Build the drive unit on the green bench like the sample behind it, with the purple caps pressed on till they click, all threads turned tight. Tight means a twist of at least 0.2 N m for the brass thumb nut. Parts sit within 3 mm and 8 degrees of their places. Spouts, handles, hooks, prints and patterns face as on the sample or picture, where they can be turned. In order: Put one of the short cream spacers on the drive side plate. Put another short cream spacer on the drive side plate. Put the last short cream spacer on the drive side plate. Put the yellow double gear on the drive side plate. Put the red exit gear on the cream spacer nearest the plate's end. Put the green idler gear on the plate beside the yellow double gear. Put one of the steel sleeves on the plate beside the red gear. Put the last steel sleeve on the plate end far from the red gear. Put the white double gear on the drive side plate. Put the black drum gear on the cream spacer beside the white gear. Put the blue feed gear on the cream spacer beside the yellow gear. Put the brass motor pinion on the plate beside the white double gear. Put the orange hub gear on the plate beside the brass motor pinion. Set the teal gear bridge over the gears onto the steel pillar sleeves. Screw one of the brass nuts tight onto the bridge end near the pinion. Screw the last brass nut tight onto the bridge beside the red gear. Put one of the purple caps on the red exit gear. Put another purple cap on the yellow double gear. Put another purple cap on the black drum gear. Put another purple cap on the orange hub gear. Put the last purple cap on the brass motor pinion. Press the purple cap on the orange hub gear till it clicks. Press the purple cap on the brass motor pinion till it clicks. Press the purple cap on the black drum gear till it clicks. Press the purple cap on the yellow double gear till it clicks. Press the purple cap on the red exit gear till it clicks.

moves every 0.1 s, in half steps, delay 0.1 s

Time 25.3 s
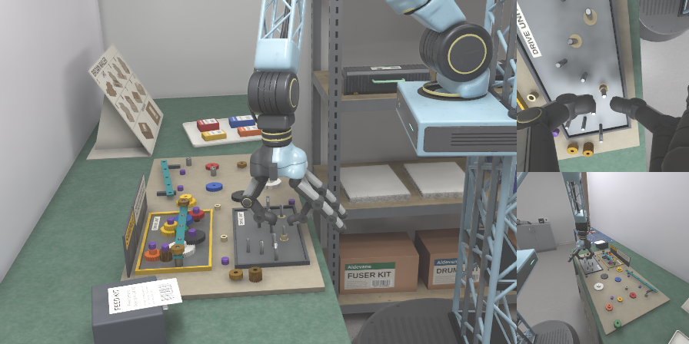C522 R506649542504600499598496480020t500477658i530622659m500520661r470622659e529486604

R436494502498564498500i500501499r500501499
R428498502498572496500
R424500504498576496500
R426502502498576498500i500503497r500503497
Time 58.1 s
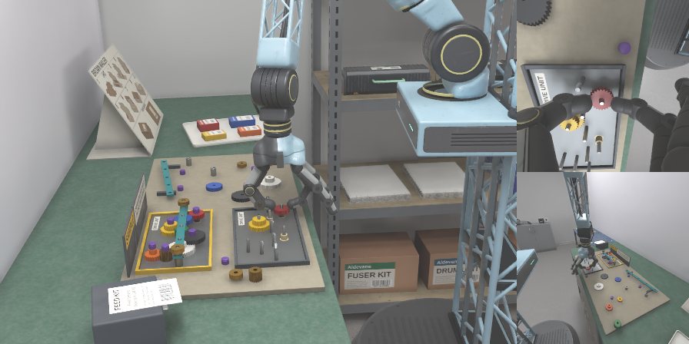C522 R507654569503600500600497504025t500473658i530609668m500521660r470609668e529484620

Rt500499500m500501500
hold
Rt500498500m500502500
Rt500497500i500507495m500505500r500507495
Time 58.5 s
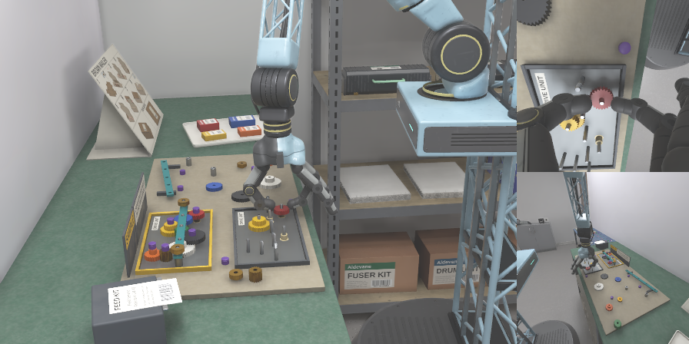C522 R507654569503600500600497504026t500473658i530609668m500522660r470609668e529484620

Rt500498500i500510493r500511493
Ri500512491r500512491
Ri500508494r500508494
Ri500506496r500504497
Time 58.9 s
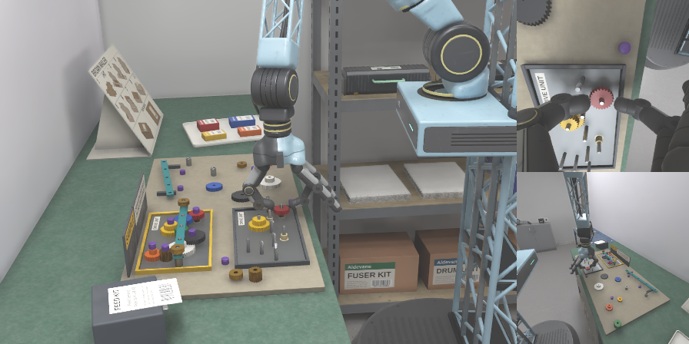C522 R507654569503600500600497504032t500471658i530618662m500526660r470621661e529484620

R500496500t500501500r500505496
R500492500t500501500i500502499r500503497
R500484500
R500474500r500501499
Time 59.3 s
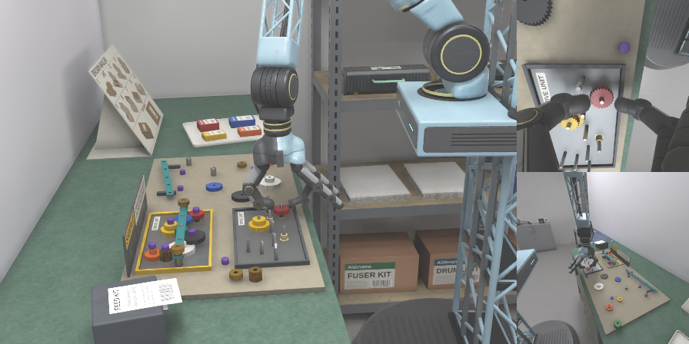C522 R507653569503600500600497504032t500471658i530625657m500526660r470624658e529484621

R500468508i500501499r500503497
R499468522500502500500
R498474542500506500500
R494482570500510500500
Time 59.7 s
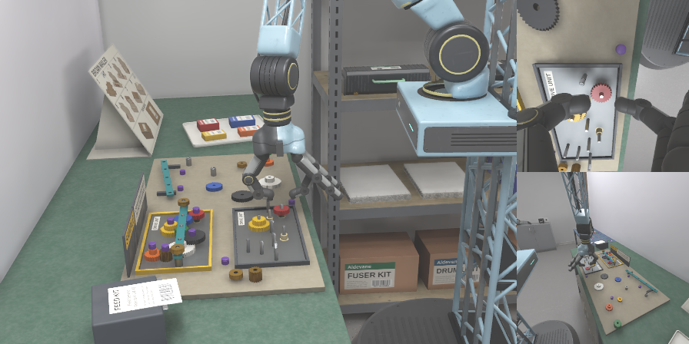C522 R506647571503600500600497504032t500471658i530623658m500526660r470622659e533480625

R490490596500510500500r500504496
R487496613500512500500
R489500622500514500500
R489500624500516500500
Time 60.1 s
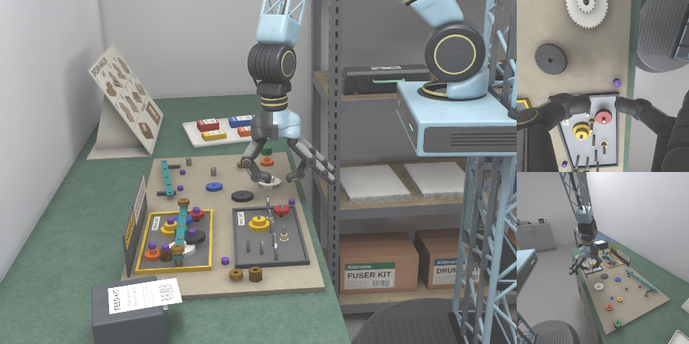C522 R505644589503600500600497496032t500471658i530623658m500526660r470622659e540476637

R489500624502516500500
R489500624502516500500
R489500624502514500500e531496556
R487500623500514500500
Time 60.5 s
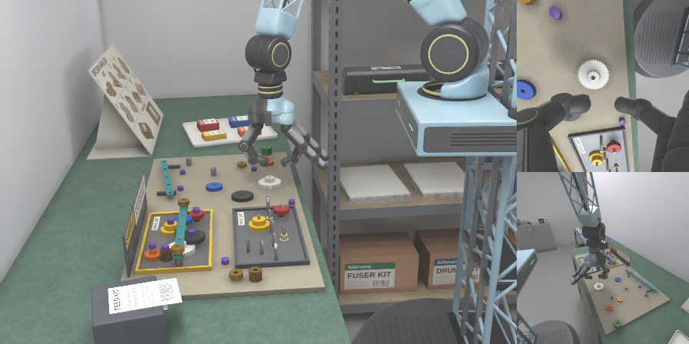C522 R502644616503600499599497485032t500471658i530623658m500526660r470622659e546475651

R487500623502514502500
R489500626502516502500
R489502624502516500500
R489506624502514500500
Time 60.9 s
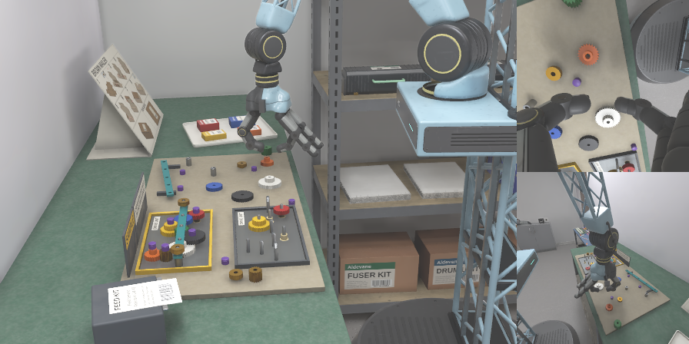C522 R500644642502600499597498474032t500471658i530623658m500526660r470622659e553476665

R489514616502514500500
R490520604502512502500
R491522582502510502500
R495518554502506500500
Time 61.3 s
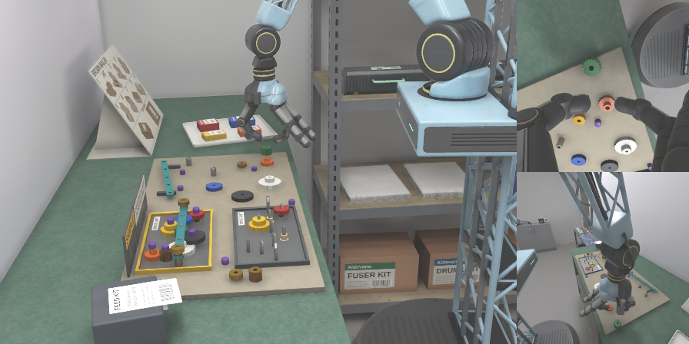C522 R498647667502600499593498465032t500471658i530623658m500526660r470622659e557480678

R498510528502504500500
R499504510
hold
hold
